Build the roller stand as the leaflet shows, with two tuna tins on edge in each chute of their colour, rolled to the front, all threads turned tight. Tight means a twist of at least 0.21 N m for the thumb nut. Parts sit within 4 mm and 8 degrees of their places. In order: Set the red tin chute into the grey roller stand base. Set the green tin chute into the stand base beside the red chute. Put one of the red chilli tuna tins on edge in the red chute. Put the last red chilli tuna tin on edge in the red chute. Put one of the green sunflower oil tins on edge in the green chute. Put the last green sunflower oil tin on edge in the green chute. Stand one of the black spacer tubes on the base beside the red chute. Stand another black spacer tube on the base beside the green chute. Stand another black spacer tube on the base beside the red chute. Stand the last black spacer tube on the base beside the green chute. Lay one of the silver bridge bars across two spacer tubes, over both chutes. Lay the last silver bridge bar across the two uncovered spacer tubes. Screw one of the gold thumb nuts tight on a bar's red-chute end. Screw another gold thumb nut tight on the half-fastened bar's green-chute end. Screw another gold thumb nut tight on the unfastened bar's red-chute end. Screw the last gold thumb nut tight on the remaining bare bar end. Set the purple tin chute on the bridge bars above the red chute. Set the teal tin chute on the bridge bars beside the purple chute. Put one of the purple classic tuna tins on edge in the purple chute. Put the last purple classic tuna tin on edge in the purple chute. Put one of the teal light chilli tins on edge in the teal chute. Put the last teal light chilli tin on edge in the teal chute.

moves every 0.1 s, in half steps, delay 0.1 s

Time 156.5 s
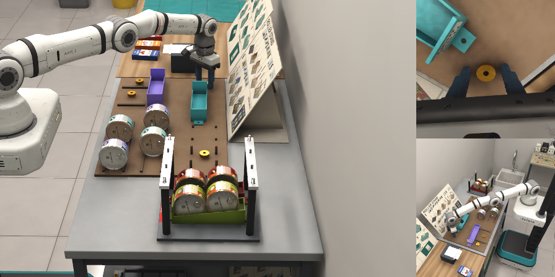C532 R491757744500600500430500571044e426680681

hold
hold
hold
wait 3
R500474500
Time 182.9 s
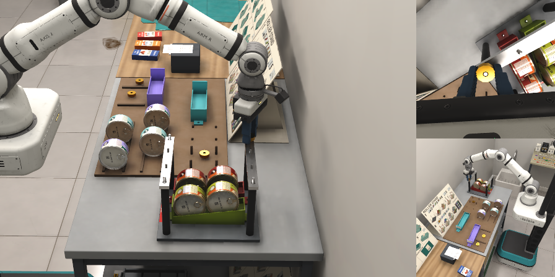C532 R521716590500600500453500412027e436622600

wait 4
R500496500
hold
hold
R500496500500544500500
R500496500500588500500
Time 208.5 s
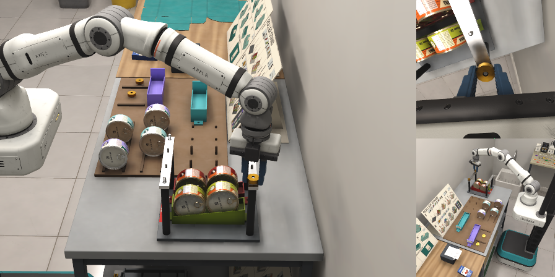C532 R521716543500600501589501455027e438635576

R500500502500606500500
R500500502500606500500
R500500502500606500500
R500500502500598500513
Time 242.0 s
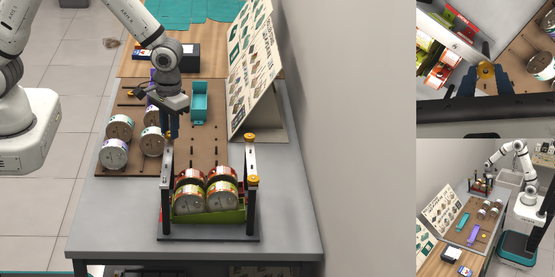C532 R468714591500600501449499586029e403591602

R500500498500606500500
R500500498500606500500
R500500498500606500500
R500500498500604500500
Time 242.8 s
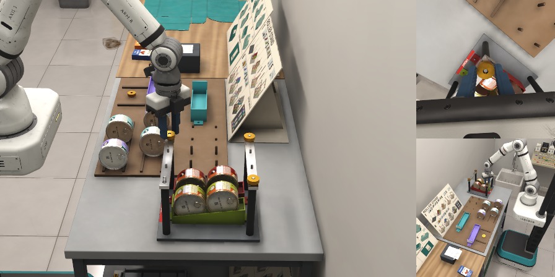C532 R468714591500600500587500550029e403591602

R498500498500606500500
R498500500500606500500
R498500500500604500500
R498500500500604500500
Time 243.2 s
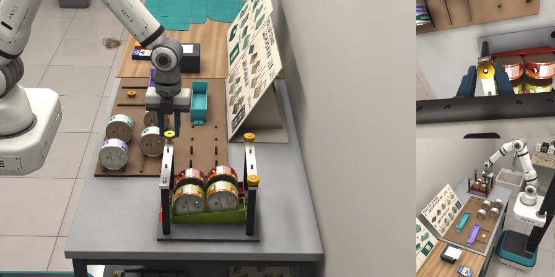C532 R468714591500600500596500473029e403591602

R498500500500606500500
R498500500500606500500
R498500500500606500500
R498500502500598500511
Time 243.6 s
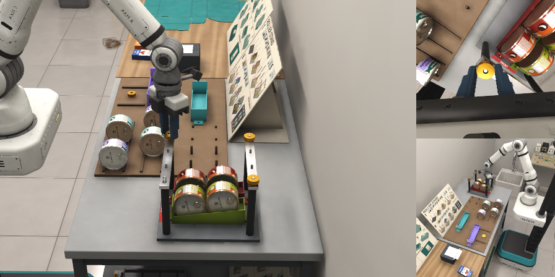C532 R468714591500600500549500413029e403591602

R498500502500556500500
R498500500500504500500
R500500500500450500500
R500500500500412500500
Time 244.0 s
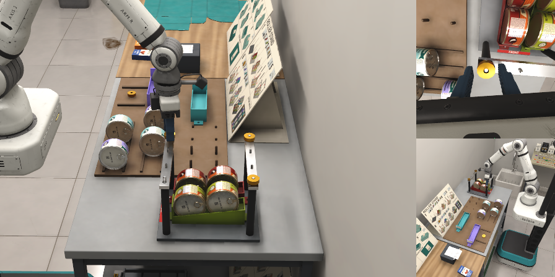C532 R468714591499600500524500403040e403591602

R500500500500396500500
R500500498500394500500
R500500498500394500500
R500500498500394500500
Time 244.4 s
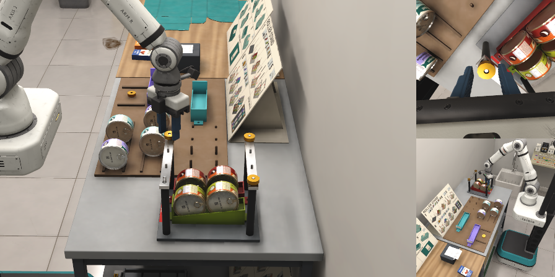C532 R468714591500600500585500447040e403591602

R500500500500394500500
R500500500500394500500
R500502500502394500500
R500502500500394500500
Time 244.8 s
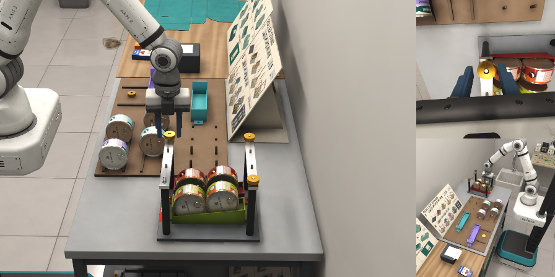C532 R468715591500600500597500524040e403591602

R502500500500394500500
R502500500500392500500
R500500500500394500500
R500500500500394500500
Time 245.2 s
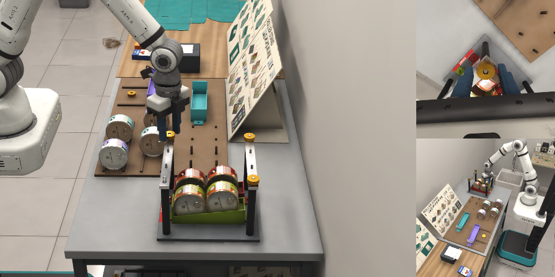C532 R468715591500600501550499587040e403591602

R500500500500394500500
R500502500500394500500
R500502500500394500500
R500500500500392500500
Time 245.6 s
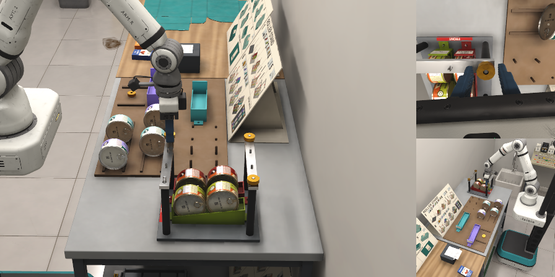C532 R468715591500600501473499596040e404591602

R498500500500392500500
R498500500500394500500
R500500500500394500500
R500500500500394500500
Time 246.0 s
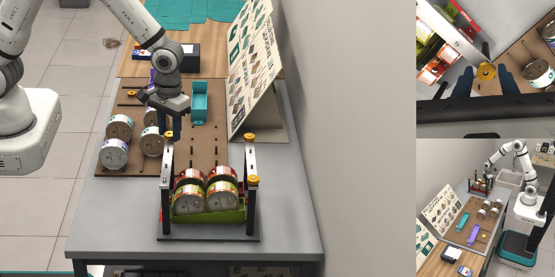C532 R468715591499600501412499548040e404591602

R500502500500394498500
R500502500500394498500
R498500500500394500500
R500500500500394500500
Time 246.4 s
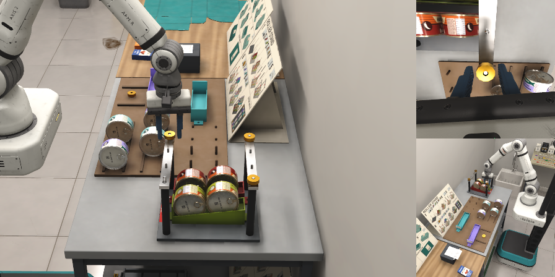C532 R468716591500600500405500470040e404591602

R500500500500394500500
R500500500500402500483
R500500500500442500500
R500500500500488500500
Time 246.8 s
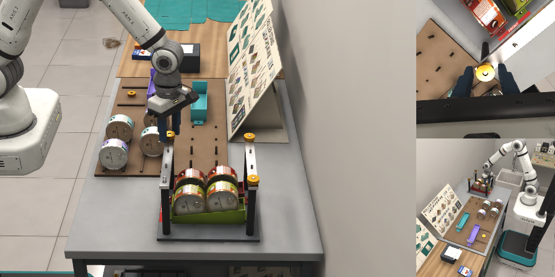C532 R468716591499600500449500414039e404592602

hold
hold
hold
hold
R498500500500546500500
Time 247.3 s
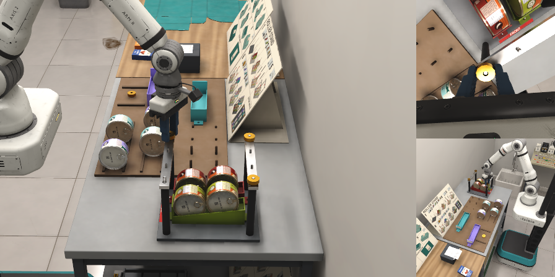C532 R468716591499600500449500414029e404592602

R498500500500590500500
R498498500500606500500
R498498500500606500500
R500498500500606500500
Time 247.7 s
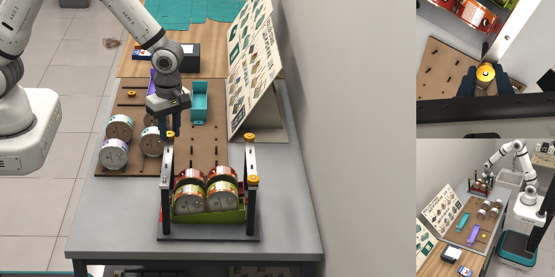C532 R468716591499600500408500461029e404592602

R500498500500606500500
R500498500500606500500
R500500500500606500500
R500500500500608500500
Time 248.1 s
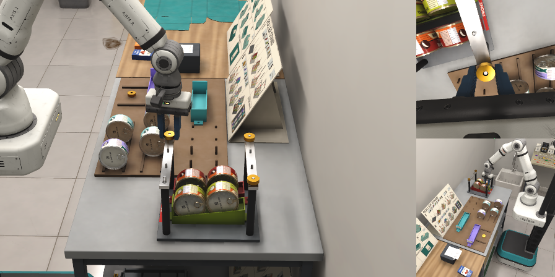C532 R468716591499600501408499538029e404592602

R500500500500608500500
R500500500500606500500
R500500500500606500500
R500500500500606500500
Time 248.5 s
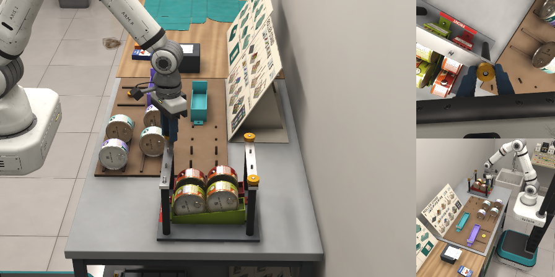C532 R468716591500600501463499593029e404592602

R500498500500606500500
R500498500500606500500
R500498500500608500500
R500498500500608500500
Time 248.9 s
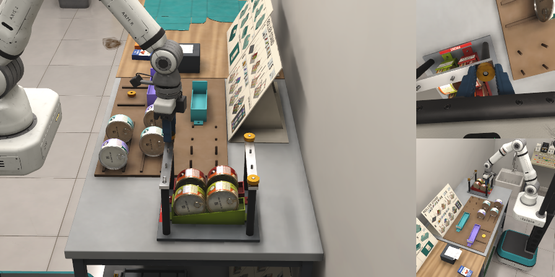C532 R468716591500600500541500591029e404591602

R500500500500606500500
R500500500500606500500
R500500500500606502500
R500500500500606500500
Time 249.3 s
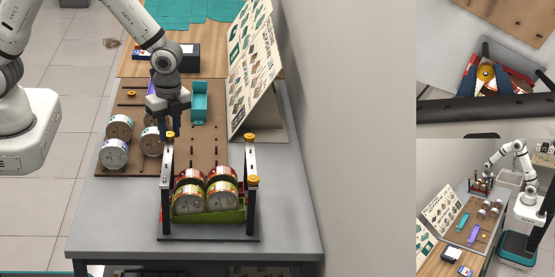C532 R468716591500600500594500534029e404592602

R500500500500606500500
R500498500500608500500
R500498500500608500500
R500498500500606500500
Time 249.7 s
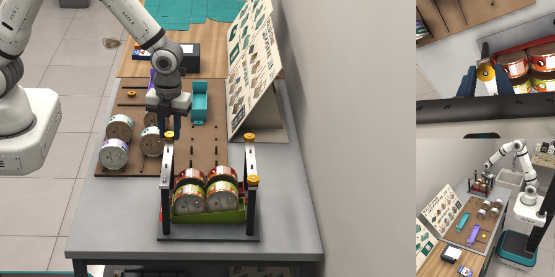C532 R468716591500600500590500456029e404592602

R500498500500606500500
R498498500500606500500
R498498500500598500511
R498498500500558500500
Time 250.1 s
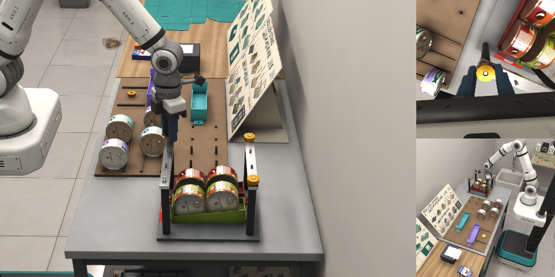C532 R468716591500600500532500405029e404592602

R498498500500506500500
R500500500500452500500
R500502500500412500500
R500500500500396500500
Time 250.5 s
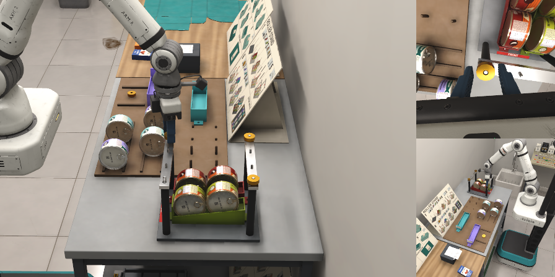C532 R468716591500600500540500408040e404592602

R500498500500394500500
R500498500500394500500
R500500500500392500500
R500500500500392500500
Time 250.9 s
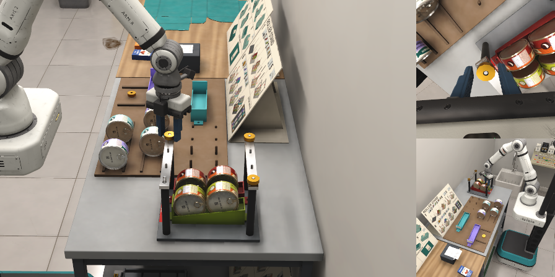C532 R468716591500600500594500465040e404591602

R500500500500394500500
R500500500500394500500
R500500500500394500500
R500500500500394500500
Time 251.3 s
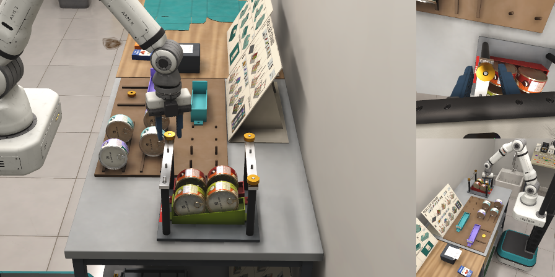C532 R468716591500600500590500543040e404591602

R500500500500394500500
R500500498500394500500
R500500498500394500500
R498500500500394500500
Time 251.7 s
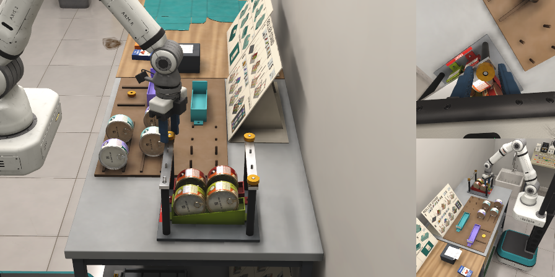C532 R468716591500600501532499595040e404592602

R498498500500394500500
R500498500500392500500
R500500500500392500500
R500500500500394500500
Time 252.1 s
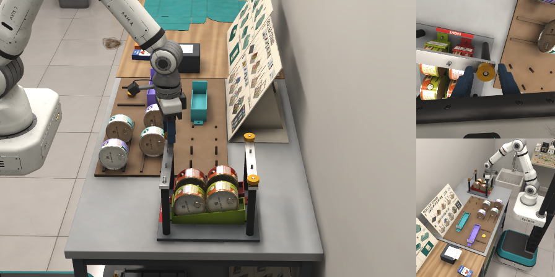C532 R468716591500600501454499589040e404592602

R500500500500394500500
R500500500498394500500
R500500500500394500500
R500498500500394500500
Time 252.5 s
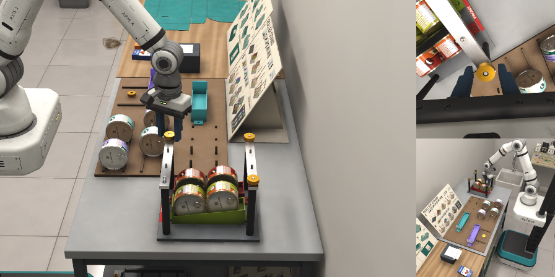C532 R468716591499600500404499529040e404592602

R500498500500394500500
R498500500500394500500
R498500500500394500500
R500500500500394500500
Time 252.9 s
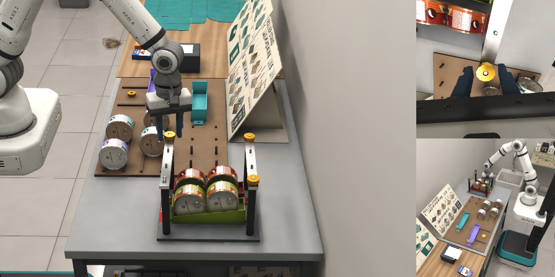C532 R468716591499600500412499452040e404592602

R500500500500402500483
R500500500500442500500
R500500500502486500500
R500498500502504500500
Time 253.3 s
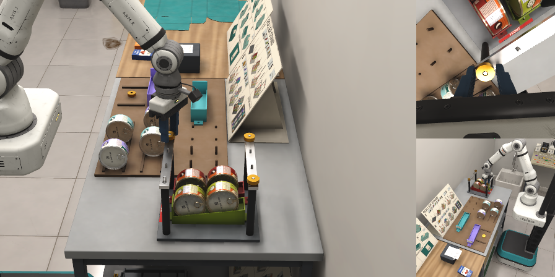C532 R468716591499600500450500413030e404592602

hold
R500498500500502498493
R500498500500502498504
hold
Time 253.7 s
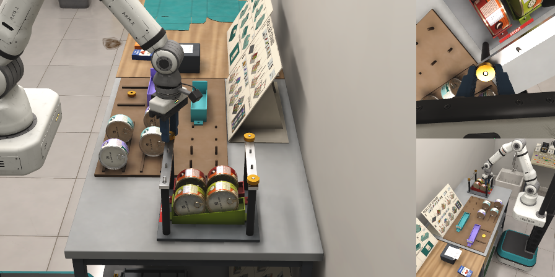C532 R468716591500600500448500414029e404592602

R500498500500500500500
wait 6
R500496500500544500500
R500496500500590500500
R500496500500606500500
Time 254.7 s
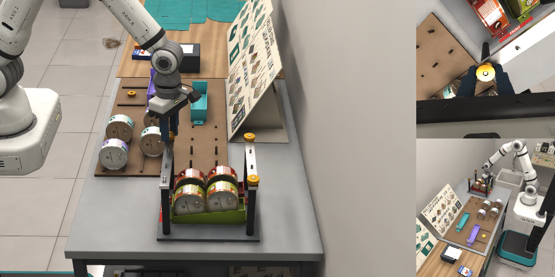C532 R468716591500600500430500428029e404592602

R500496500500606500500
R500496500500606500500
R500496500500606500500
R500496500500606500500
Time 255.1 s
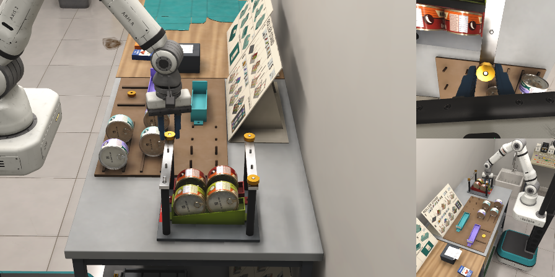C532 R468716591500600500400500500029e404592602

R500496500500606500500
R500496500500606500500
R500496500500608500500
R500496500500608500500
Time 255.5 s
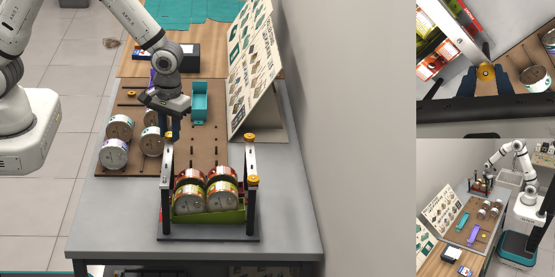C532 R468716591500600500438500578029e404592602

R500496500500606500500
R500496500500606500500
R500496500500606500500
R500496500500606500500
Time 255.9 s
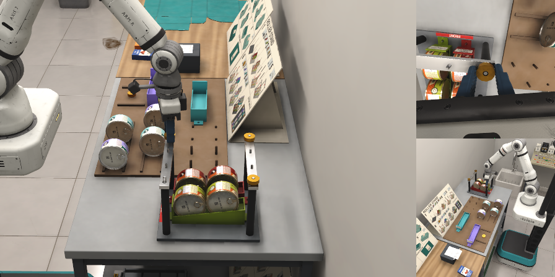C532 R468716591500600500502500600029e404592602

R500496500500606500500
R500496500500608500500
R500496500500608500500
R500496500500606500500
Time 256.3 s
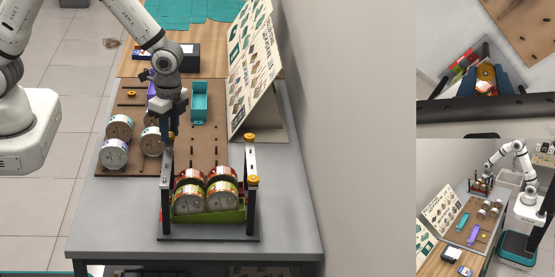C532 R468716591500600500574500568029e404592602

R500496500500606500500
R500496500500606500500
R500496500500606500500
R500496500500608500500
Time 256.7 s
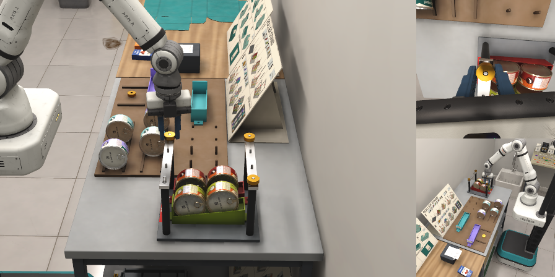C532 R468716591500600500600500495029e404592602

R500496500500608500500
R500496500500606500500
R500496500500606500500
R500496500500606500500
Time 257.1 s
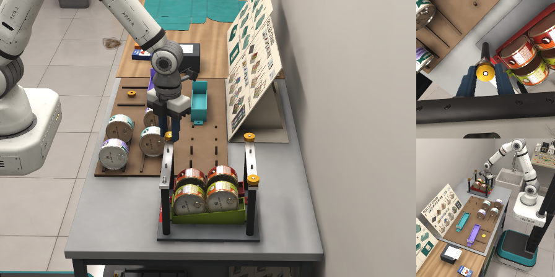C532 R468716591500600500566500425029e404592602

R500496500500598500511
R500496500500556500500
R500496500500506500500
R500498500500452500500
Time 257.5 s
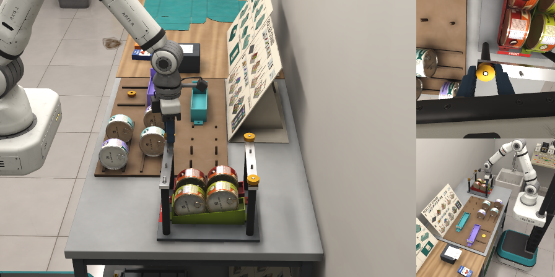C532 R468716591500600500518500402036e404591602

R498502500500412500500
R498502500500396500500
R498500500500394500500
R500498500500394500500
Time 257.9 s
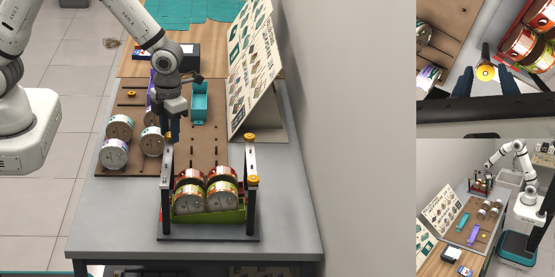C532 R468716591500600500573500431040e404592602

R500500500500394500500
R500500500500394500500
R500500500500394500500
R500498500500394500500
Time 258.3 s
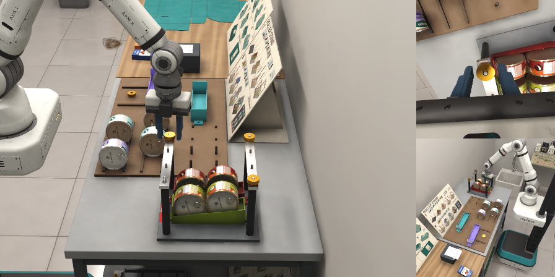C532 R468716591500600500600500504040e404592602

R500500500500394500500
R500500500500392500500
R500500500500392500500
R498498500500394500500
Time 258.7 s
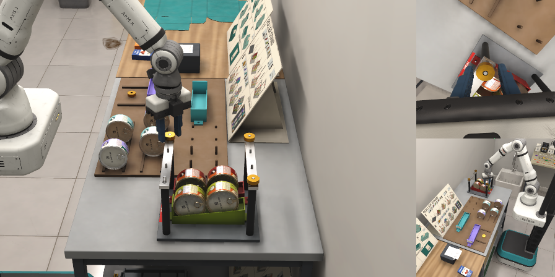C532 R468716591500600501566500575040e404592602

R498498500500394500500
R500500500500394500500
R500500500500394500500
R500500500500394500500
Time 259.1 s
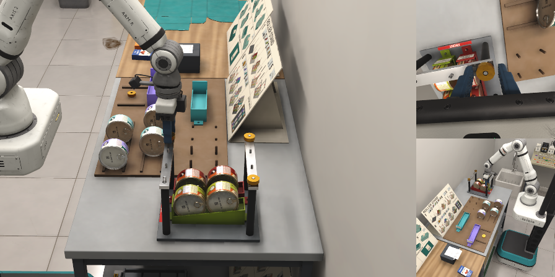C532 R468716591500600501493499600040e404592602

R500500500500394500500
R500500500500394500500
R500500500500394500500
R498498500500392500500
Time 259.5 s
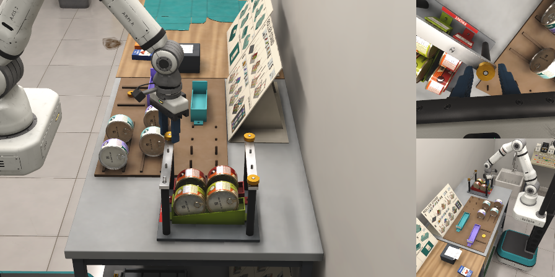C532 R468716591499600501424499565040e404592602

R498498500500392500500
R500500500500394498500
R500500500500394498500
R500500500500394500500
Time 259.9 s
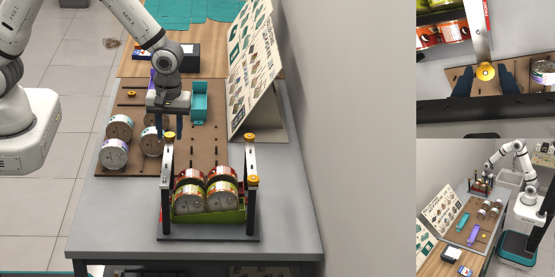C532 R468716591500600500401500490040e404592602

R500500500500394500500
R500500500500394500500
R500498500500402500483
R500498500500444500500
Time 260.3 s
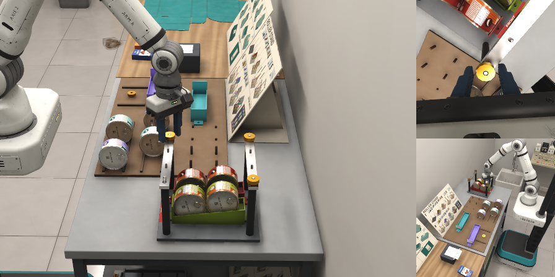C532 R468716591499600500437500422040e404592602

R500500500500488500500
hold
R500500500
hold
